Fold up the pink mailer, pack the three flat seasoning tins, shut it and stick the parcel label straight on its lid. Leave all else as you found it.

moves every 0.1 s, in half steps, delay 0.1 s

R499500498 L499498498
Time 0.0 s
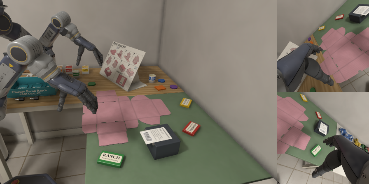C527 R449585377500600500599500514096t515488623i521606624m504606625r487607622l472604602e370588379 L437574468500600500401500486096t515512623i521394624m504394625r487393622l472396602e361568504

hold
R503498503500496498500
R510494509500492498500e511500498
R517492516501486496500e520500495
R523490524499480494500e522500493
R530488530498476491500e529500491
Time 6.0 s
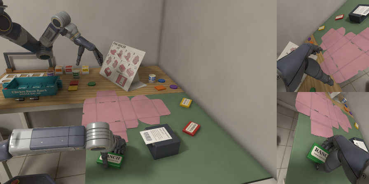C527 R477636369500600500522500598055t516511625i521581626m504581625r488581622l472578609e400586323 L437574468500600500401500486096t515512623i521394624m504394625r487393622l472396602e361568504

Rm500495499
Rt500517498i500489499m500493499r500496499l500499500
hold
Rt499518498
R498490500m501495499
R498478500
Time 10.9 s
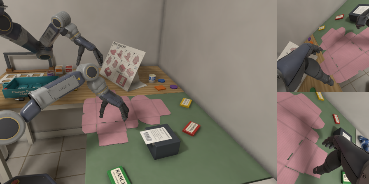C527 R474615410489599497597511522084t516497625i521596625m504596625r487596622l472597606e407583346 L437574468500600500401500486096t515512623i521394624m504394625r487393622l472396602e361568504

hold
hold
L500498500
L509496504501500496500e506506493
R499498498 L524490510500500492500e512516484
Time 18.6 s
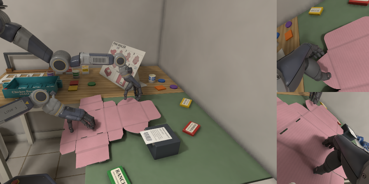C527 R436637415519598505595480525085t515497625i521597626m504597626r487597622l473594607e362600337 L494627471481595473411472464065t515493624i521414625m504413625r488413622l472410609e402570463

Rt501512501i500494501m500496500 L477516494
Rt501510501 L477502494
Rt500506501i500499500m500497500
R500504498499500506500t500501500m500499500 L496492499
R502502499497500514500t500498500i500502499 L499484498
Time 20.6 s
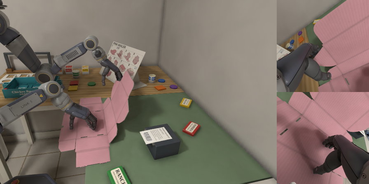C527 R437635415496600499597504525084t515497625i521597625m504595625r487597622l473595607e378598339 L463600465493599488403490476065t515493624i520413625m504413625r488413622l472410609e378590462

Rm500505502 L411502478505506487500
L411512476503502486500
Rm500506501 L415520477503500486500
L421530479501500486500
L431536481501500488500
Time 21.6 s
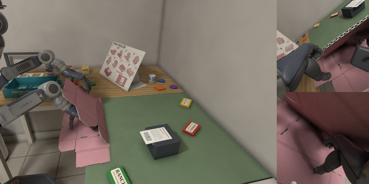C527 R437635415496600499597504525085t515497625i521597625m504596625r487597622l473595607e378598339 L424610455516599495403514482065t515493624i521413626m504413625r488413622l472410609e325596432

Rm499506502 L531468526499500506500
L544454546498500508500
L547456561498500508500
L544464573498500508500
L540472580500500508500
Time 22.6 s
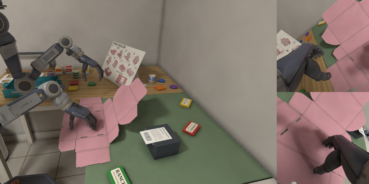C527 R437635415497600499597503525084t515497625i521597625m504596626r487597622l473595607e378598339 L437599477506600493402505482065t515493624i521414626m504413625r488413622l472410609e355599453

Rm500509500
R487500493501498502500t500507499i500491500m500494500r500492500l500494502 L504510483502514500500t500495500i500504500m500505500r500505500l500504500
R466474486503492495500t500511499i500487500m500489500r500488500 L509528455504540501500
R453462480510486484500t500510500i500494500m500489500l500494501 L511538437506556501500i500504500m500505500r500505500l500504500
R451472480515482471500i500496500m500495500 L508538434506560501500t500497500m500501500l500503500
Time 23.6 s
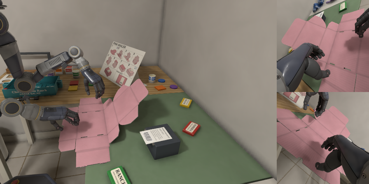C527 R421629408532592522581461544056t515512625i521582625m504586625r487585622l474583611e329593333 L442614453501600499417501556050t515485625i521420626m504420625r488419622l472417609e356598454

R468532480516482467500 L501560445505564497500
R479544487512486476500 L499564452503560497500
R497546497 L497566460501554496500
R516536504 L499560471501540496500
R529518509 L498546483500520498500
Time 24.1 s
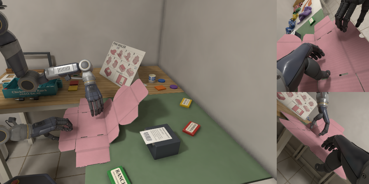C527 R418639406548580536564440548060t515509624i521584625m504584625r487585622l474583611e318587334 L443633440503600501462500593052t515486624i521420626m504420625r488419622l472417609e361597456

R529498509500500502500 L497530495
R514470503497502505500 L498514500
R506450501494504509500
R510442502491506512500
R521440505490508514500 Li501499500
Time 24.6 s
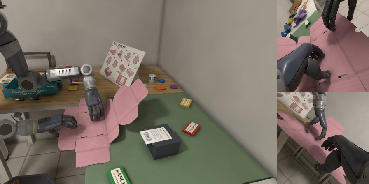C527 R422633407544584532568445549062t515507624i521584625m504584625r487585622l474583611e323589330 L443635439504600501465501594052t515487624i521420625m504420625r488419622l472417609e361597456

R533440510490508516500t499503500
R542446514487506519500t499505500 L496514501t499499500
R553458517484506523500t499506500
R560472517484508525500t500507500
R564486518483508527500t500508500
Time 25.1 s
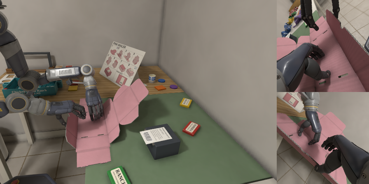C527 R432620409530593519579464549064t515505624i521584625m504584625r487585622l474583611e341597330 L443635439504600501464500593052t516487624i521420625m504420625r488419622l472417609e361597456

R564498518486508525500
R560508515486508523500t500509500
R553516511487506521500t500510500l499504499 Lt498499500i501499501
R547520509489506520500
R525514498t500509500
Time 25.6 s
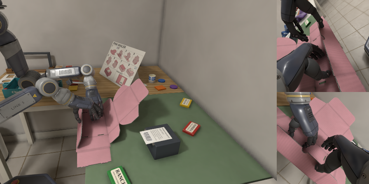C527 R447621413509599505588489547062t515507624i521584625m504584625r487585622l473584611e368599342 L443635439504600501464501593052t516487624i521420625m504420625r488419622l472417609e361597456

R479496476504498493500t500509500
R443486453511494480500
R432494440511492480500l499503499 Lt497499500
R442512432513494489500t499501500
R462530427522496503500t499499500 Li501499500
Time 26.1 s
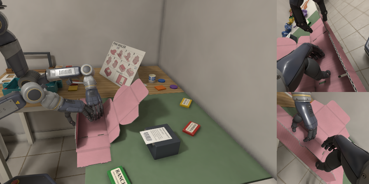C527 R438620404517598512584479550054t515515625i521584625m504584625r487585622l473585610e355600337 L443635439504600501464501593052t515487624i521420626m504420625r488419622l472417609e361597456

R483538426533498516500t499498500l499502499
R501538430539502524500t500495500l499503499
R513534437539502526500t500495500l499502499 Lt497499501
R531514456531502518500l499503499
R548492479518502509500
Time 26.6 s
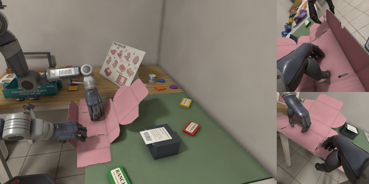C527 R436629387501591542588479542059t515511625i521584625m504584625r487585622l473584611e338596335 L443635439504600501464500593052t515487625i521420625m504420625r488419622l472417609e361597456

R552478505507500506500 Li501499500
R549472526
R539474544497500505500
R528480554494500509500 Lt498499499
R513488563493500513500
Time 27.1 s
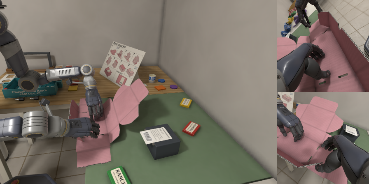C527 R448623392496589545589483541061t513508624i521584625m504584625r487585622l473584611e353599339 L443635439503600502464500593052t515487625i521420625m504420625r488419622l472417609e361597456

R503494565495500513500t503502500
R496496559495500511500
R495500544496500507500
R510514492
R532526438
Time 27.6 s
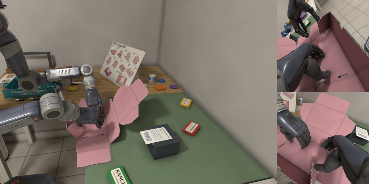C527 R449623406487590541590493543060t515509624i521584625m504584625r487585622l473584611e364600341 L443635439504600501464501593053t515487624i522419625m504419625r488419622l472417609e361597456

R545528410499498504500t502501500 Li500500501
R553524408496496507500t500499500
R564516417492490515500t499499500
R571508429490486522500
R576502465489490530500t499500500
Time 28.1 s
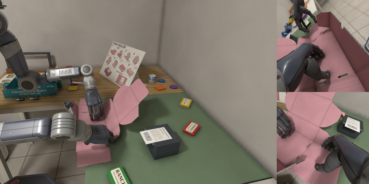C527 R463629383478590537588503547060t516509624i521584625m504584625r487585622l473584611e374598343 L443635439504600500464501593053t515487624i521420626m504419625r488419622l472417609e361597456

R578502503487496538500
R571502521487500536500
R555502526490500531500 Lt498498501
R541504525492500525500 L496514501502500500500
R539504524493502521500 Li499500500
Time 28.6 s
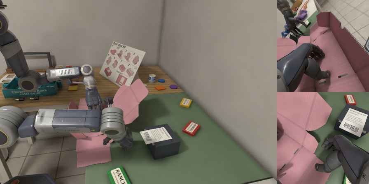C527 R480629384449581527580534549060t515509624i521584625m504584625r487585622l473584611e407582346 L443635439504600500464501593052t515487625i521420626m504419625r488419622l472417609e361597456

R516500527494502515500 Lt498498500
R484494531
R459484523
R450470504500500500500 Li500499500
R446466501500500498500
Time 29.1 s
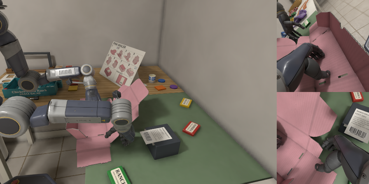C527 R478626390442578525577543547060t515509624i521584625m504584625r487585622l473584611e414576350 L443635439504600501465500594052t514487625i521420626m504419625r488419622l472417609e361597456

R447466514503500497500
R451472531503504495500 Lt499498499
R458478547502508490500
R462488555503510486500i501498500
R468494556503508486500 Li501500500
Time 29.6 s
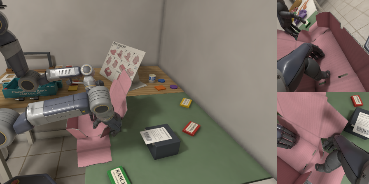C527 R466619397449581529582536544060t515509624i520585625m504584625r487585622l473584611e400587350 L443635439504600501465501594053t515487624i521420625m504419625r488419622l472417609e361597456

R476498554505506489500
R482500549505504489500 L496514501
R474488521503500478500i501500501
R459464484500498457500
R448456452498500442500i501500500 Lt498498501
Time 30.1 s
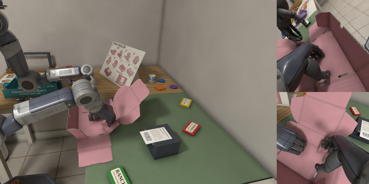C527 R459617407465588533589520541059t515509624i521583626m504584625r487585622l473584611e389593351 L443636439504600501464501593053t515487624i521419625m504419625r488419622l472417609e361597456

R449468424493504435500
R456486401489508434500i500501500
R464502388489512437500i499501500
R469520390490514442500
R478548404494514449500 Lt499498500
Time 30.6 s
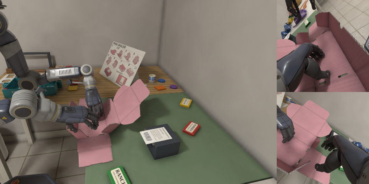C527 R449612383523594526588468536060t515509624i521584626m504584625r487585622l473584611e350599337 L443635439504600501464500593052t515487625i521419625m504419625r488419622l472417609e361597456

R485568420497514460500e402460453 Li501501501
R489576437499512471500
R493572451499508477500
R500572467500506484500
R504570484 Li501501500
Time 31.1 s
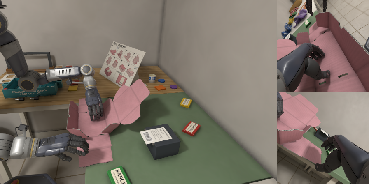C527 R447629365553582521577443528060t515509624i521584626m504584625r487585622l473584611e328590321 L443635439504600501464501593052t515486625i521420626m504419625r488419622l472417609e361597456

R503548497499502498500 Lt499498500
hold
R499502504
hold
hold
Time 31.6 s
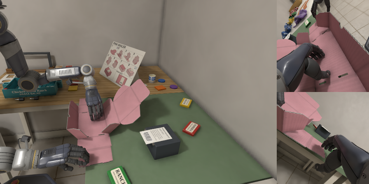C527 R447637364555581520576441527060t515509624i521584626m504584625r487585622l473584611e333589314 L443635439504600501464501593052t515487625i521420625m504419625r488419622l472417609e361597456

Li500501500
R501500502
hold
R501502502
hold
hold
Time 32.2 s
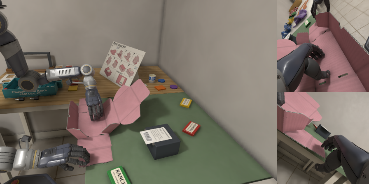C527 R447638364555581520576441528060t515509624i521584626m504584625r487585622l473584611e333590314 L443635439504600501464500593052t515487625i521420625m504419625r488419622l472417609e361597456

R517504506
R533504510
R529482509500494500500 Lt500498499
R517456506498492500500
R506436508494492499500
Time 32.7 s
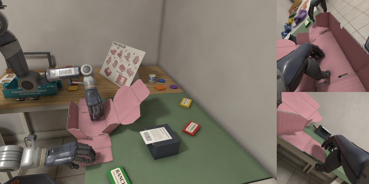C527 R453635366554581521576442530060t515509624i521584626m504584625r487585622l473584611e337592315 L443635439504600501465501594053t515487624i521420625m504419625r488419622l472417609e361597456

R499424514491492496500
R493416529484488496500 Lt500497500
R489414545482484498500
R486418558483484502500 Lt500497501
R485426570484484506500t500502500
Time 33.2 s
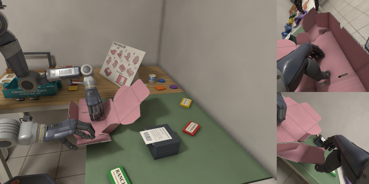C527 R451614373554582517570445545061t515508624i521584626m504584625r487585622l473584611e334593324 L443636439504600500465501594053t515487624i521420625m504419625r488419622l472417609e361597456

R483434578485486509500 Lt500497501
R480444573487490509500t500503500
R467466527494496509500 Lt500497500
R452488486500500510500t501503500
R449502506502506525500
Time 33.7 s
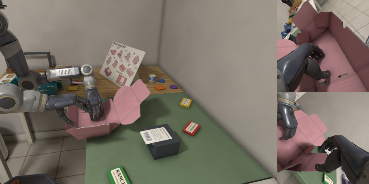C527 R444601386546588513570455556060t514510624i521584626m504584625r487585622l473584611e342597330 L443635439504600501465500594052t515487624i521419625m504419625r488419622l472417609e361597456

R459502541501510537500t501500500
R479500536500508527500t500499500
hold
R498502501
R498500500
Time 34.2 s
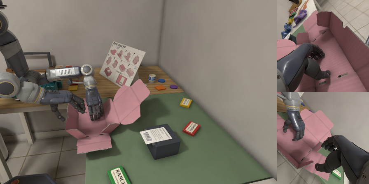C527 R436601391529595511580469552059t515510624i521584626m504584625r487585622l473584611e346598332 L443635439504600501465500594052t515486624i521419625m504419625r488419622l472417609e361597456

R497504503500500500500t500496500i500504500m500504500r500504500l500507498 L496508501500496502500t500502500i500497500m500496500r500496500l500496500
R492520525501500502500t500487500i500512500m500512500r500512500l500510497 L501468504497482505500i500496500
R484538548505500505500t500480499i500520499m500520500r500516500l499518492 L504424509492466506500t500503500e500498508
R477546558505502503500t500483498i500516498m500517499r500516500 L502398515488454505500t500503500
R476548558505502503500m500509499l499510495 L491402520486450507500
